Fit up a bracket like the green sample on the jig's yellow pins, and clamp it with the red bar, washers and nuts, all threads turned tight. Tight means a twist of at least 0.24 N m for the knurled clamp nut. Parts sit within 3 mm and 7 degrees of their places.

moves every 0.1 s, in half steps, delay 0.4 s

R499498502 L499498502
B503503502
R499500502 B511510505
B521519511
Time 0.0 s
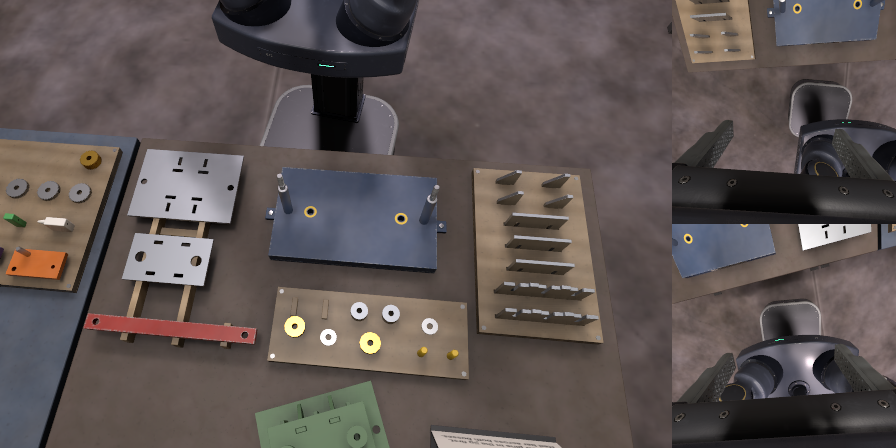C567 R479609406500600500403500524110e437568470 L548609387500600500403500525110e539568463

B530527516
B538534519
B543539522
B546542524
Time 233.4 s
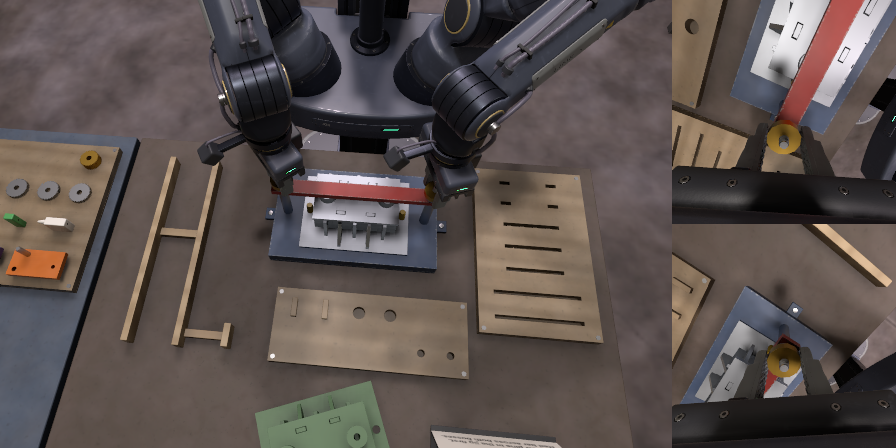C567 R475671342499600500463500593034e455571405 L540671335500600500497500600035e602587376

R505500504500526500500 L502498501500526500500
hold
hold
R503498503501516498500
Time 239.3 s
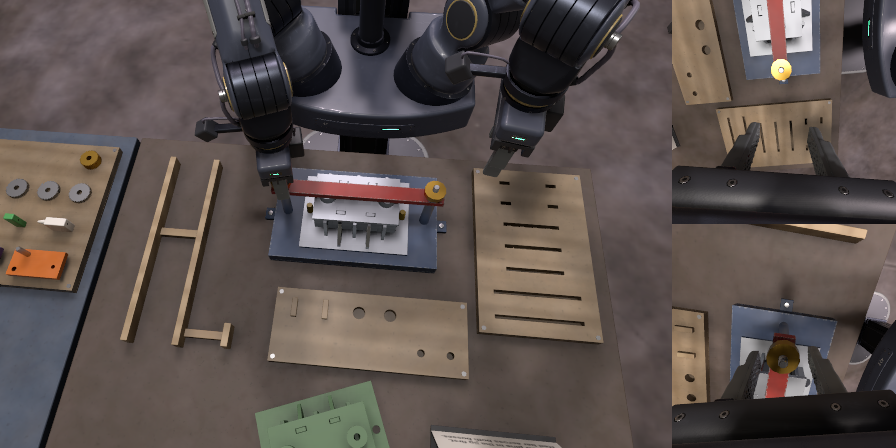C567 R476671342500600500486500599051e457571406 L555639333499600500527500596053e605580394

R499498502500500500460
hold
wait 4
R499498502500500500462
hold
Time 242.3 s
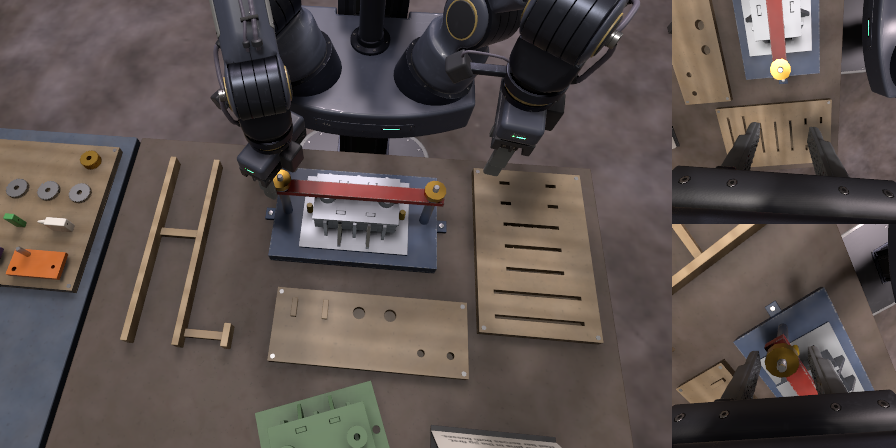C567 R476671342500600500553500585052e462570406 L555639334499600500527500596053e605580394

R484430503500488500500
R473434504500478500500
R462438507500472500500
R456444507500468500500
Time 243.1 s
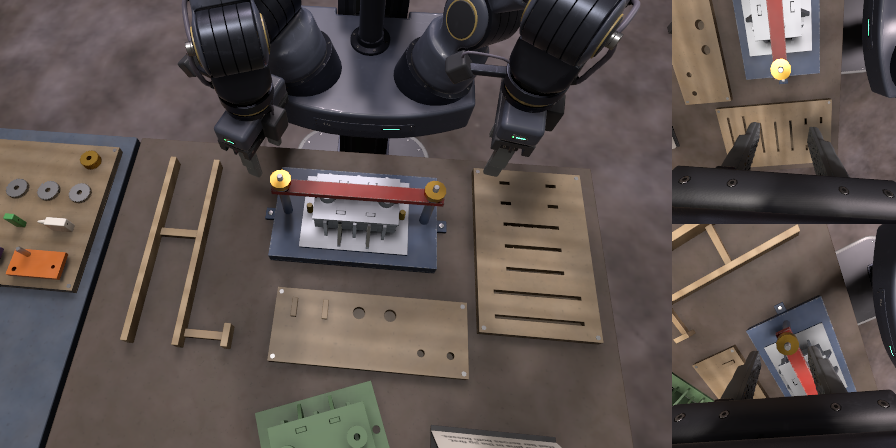C567 R470651342500600500541500591052e453569416 L555639334499600500527500596053e605580394

R491486503499492502500
hold
R499500502500500500500
R499500502
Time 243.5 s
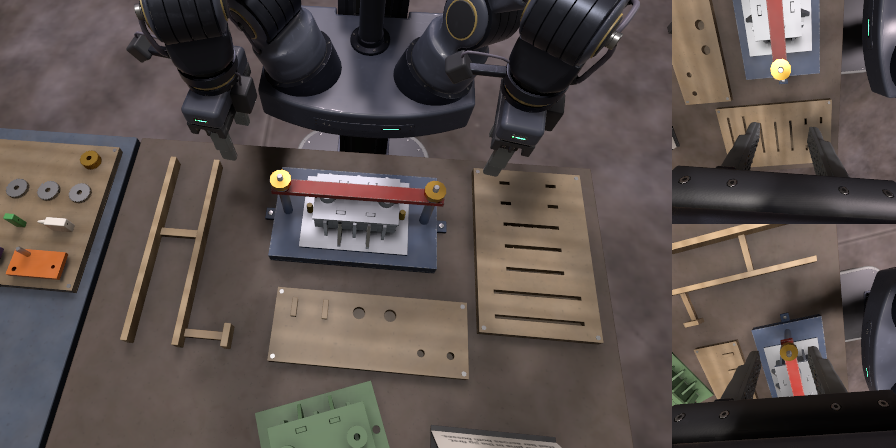C567 R462641343500600500520500598052e448570420 L555639334499600500527500596053e605580394

hold
hold
hold
hold
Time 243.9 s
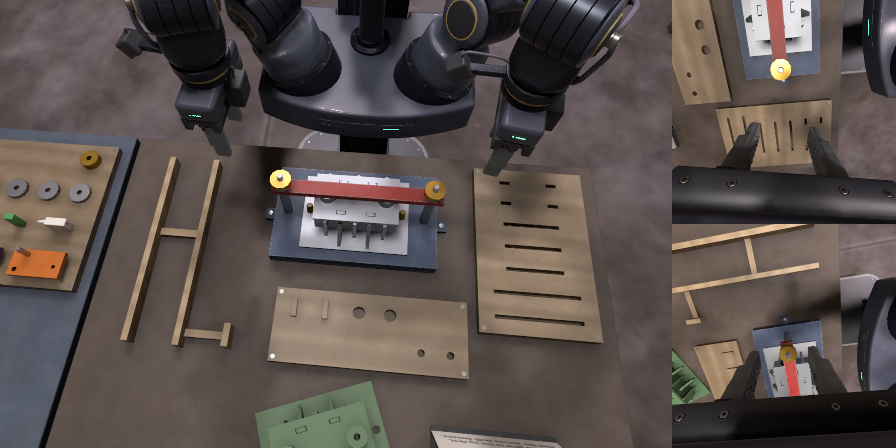C567 R461639343500600500517500599052e447570420 L555639334499600500527500596053e605580394

hold
hold
hold
hold
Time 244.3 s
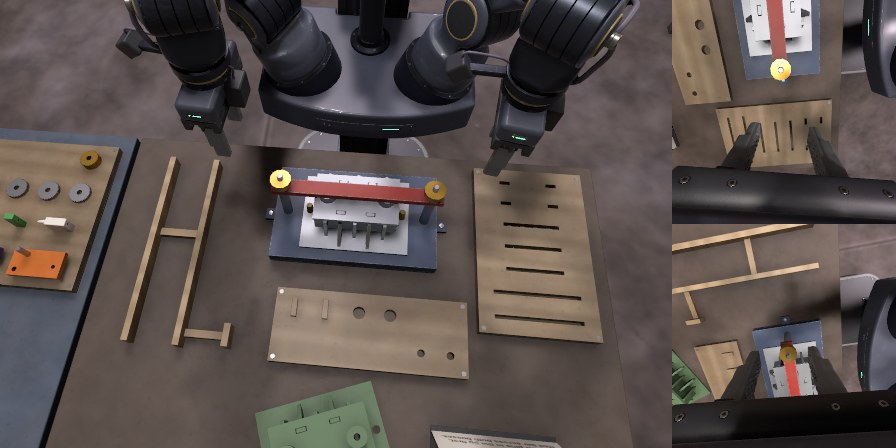C567 R461639343500600500517500599052e447570420 L555639334499600500527500596053e605580394

hold
hold
hold
hold
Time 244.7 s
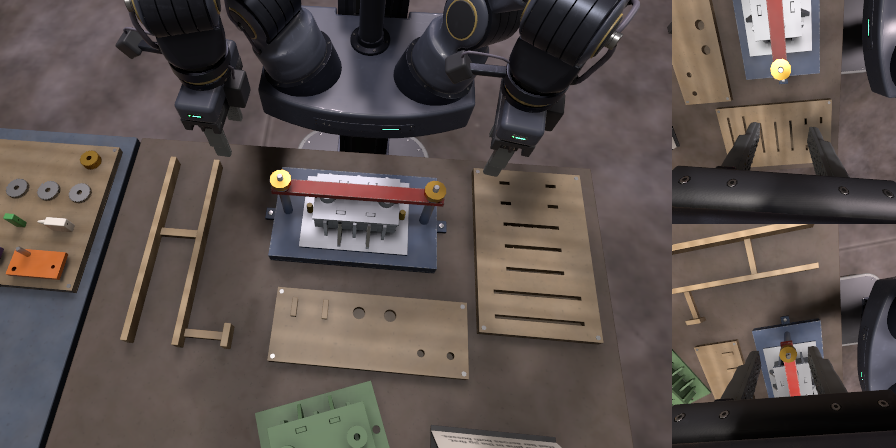C567 R461639343500600500517500599052e447570420 L555639334499600500527500596053e605580394

done
